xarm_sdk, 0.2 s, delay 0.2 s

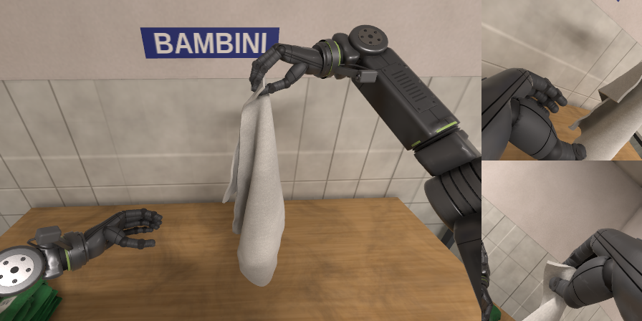R 546 -123 1412, -4 71 -70, -3 70 71, 0, tips 15 39 102, 13 50 105, 3 47 103, -11 43 102, -23 45 92. L 501 99 1155, -8 -96 -26, -100 9 0, 48, tips 12 -9 104, 18 -70 105, 3 -70 105, -10 -70 102, -23 -72 91. Base. Head -10 30. Camera 144 -16 1509, 85 -15 -50, -18 -98 0
right.set_servo_cartesian([545.6, -123.3, 1411.8, 134.6, -0.2, -177.1])
right.set_gripper_position(0)
right.move_thumb(15.0, 38.6, 101.5)
right.move_index(13.4, 49.9, 105.5)
right.move_middle(3.3, 46.7, 103.5)
right.move_ring(-10.9, 42.9, 102.4)
right.move_little(-22.7, 45.1, 91.8)
left.set_servo_cartesian([501.3, 98.9, 1154.8, 179.5, -74.6, -94.4])
left.set_gripper_position(509)
left.move_thumb(12.3, -9.0, 104.4)
left.move_index(17.9, -69.7, 105.2)
left.move_middle(3.2, -70.1, 105.1)
left.move_ring(-10.3, -70.2, 101.9)
left.move_little(-23.1, -72.3, 91.3)
base.move(0.0, 0.0, 0.0)
head.move(-10.1, 30.0)

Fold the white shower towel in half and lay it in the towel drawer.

right.set_servo_cartesian([545.4, -123.1, 1412.0, 134.7, -0.2, -177.0])
right.move_thumb(16.3, 60.7, 88.5)
right.move_index(16.9, 30.3, 97.2)
right.move_middle(4.2, 41.3, 101.1)
right.move_little(-22.6, 45.1, 91.8)
left.set_servo_cartesian([501.2, 98.8, 1155.1, 179.6, -74.7, -94.5])
left.set_gripper_position(513)
left.move_thumb(12.4, -8.8, 104.4)
left.move_index(17.8, -69.8, 105.2)
left.move_middle(3.2, -70.3, 105.2)
left.move_ring(-10.3, -70.4, 101.9)
base.move(0.0, 0.1, 0.0)
head.move(-10.2, 30.1)
